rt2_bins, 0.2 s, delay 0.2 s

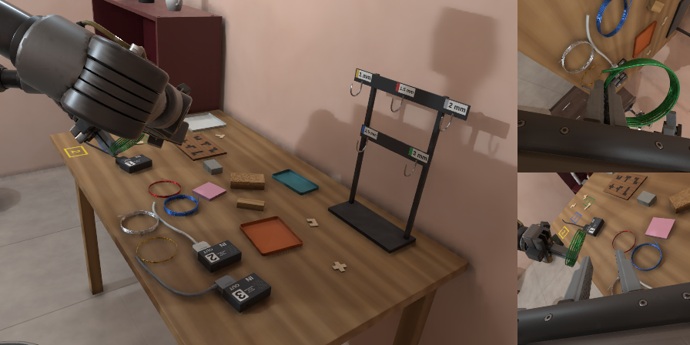R 517 -150 1057, 32 79 -53, 79 -53 -32, 32. L 460 26 951, 35 -69 -64, 55 -40 73, 3. Base. Camera 121 -1048 1462, 55 70 -46, 81 -59 7

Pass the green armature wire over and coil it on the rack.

0 130 140 130 145 110 143 181 127 124 139 101 127 114 254 128 128 128
